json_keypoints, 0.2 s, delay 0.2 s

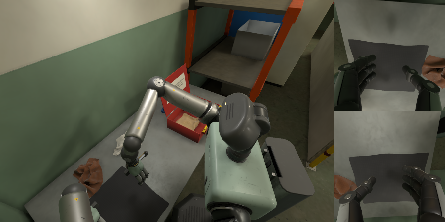R 470 -17 178, 0 -1 -100, -91 42 0, 59, tips 0 -40 145, 23 37 146, 0 37 147, -23 37 146. L 587 220 179, 0 -1 -100, 90 -43 0, 60, tips 0 39 145, 23 -38 147, 0 -38 147, -23 -38 146. Base. Camera 237 325 1016, 13 -72 -69, -98 -17 -1
{"right": {"points": [469.8, -15.8, 297.8, 505.8, -33.1, 177.9, 433.7, -0.1, 177.8], "thumb": [0.0, -39.5, 144.8], "index": [23.0, 37.4, 146.4], "middle": [0.0, 37.5, 146.5], "ring": [-23.0, 37.3, 146.3]}, "left": {"points": [586.8, 220.8, 298.9, 623.0, 202.9, 179.1, 551.2, 237.4, 178.7], "thumb": [0.0, 39.5, 145.0], "index": [23.0, -37.9, 146.9], "middle": [0.0, -37.9, 146.6], "ring": [-23.0, -37.9, 146.3]}, "base": [0.0, 0.0, 0.000]}

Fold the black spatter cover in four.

{"right": {"points": [470.7, -16.6, 282.7, 506.9, -34.1, 162.8, 434.3, -0.9, 162.6], "thumb": [0.0, -39.3, 144.8], "middle": [0.0, 37.6, 146.5], "ring": [-23.0, 37.4, 146.3]}, "left": {"points": [585.9, 220.7, 284.3, 621.9, 202.8, 164.3, 549.8, 237.4, 164.2], "thumb": [0.0, 39.9, 145.0], "index": [23.0, -37.7, 146.9], "middle": [0.0, -37.6, 146.6], "ring": [-23.0, -38.5, 146.3]}, "base": [0.0, -0.1, 0.000]}
